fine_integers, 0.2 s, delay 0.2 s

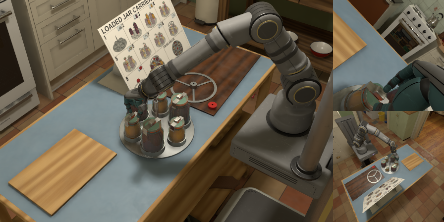R 479 293 927, 0 0 -100, 100 -5 0, 12, tips 13 22 104, 13 57 105, 6 36 58. Base. Camera -148 986 1816, 42 -59 -69, -81 -59 0
47915,29261,92679,22714,21695,-12,1213,1318,2197,10416,1297,5718,10536,561,3621,5846,0,0,0

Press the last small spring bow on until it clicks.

47486,29284,91376,22797,21594,-6,1271,1332,2196,10419,1296,5648,10532,563,3623,6239,2,0,0
